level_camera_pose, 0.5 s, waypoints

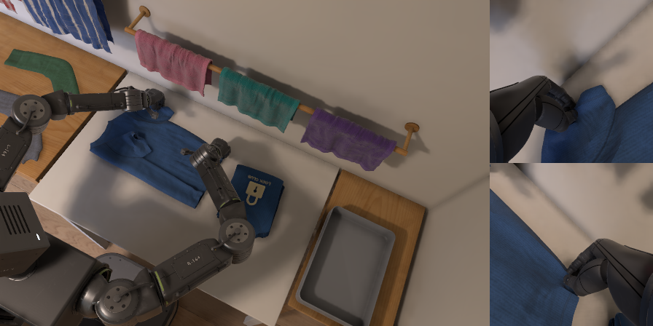R -11 1187 590, 2 100 4, 44 -5 90, 0, tips 12 37 102, 14 49 105, 4 47 104, -11 42 102, -23 44 92. L -232 1187 777, 2 100 4, -44 5 -90, 0, tips 12 -41 100, 16 -51 105, 3 -50 104, -10 -46 102, -23 -48 92. Base. Camera 1999, 7 90 43, 100 -8 0
R497797398502600504544495590000t500500500i500500500m500500500r500500500l500500500 L442797444502600504456505410000t500500500i500500500m500500500r500500500l500500500 B500500500

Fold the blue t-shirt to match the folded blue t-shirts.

R497794397504600508544491589000t504523487i503482492m500493497 L441790443502600504456504410000t504481489i500517493m500506498l500499500
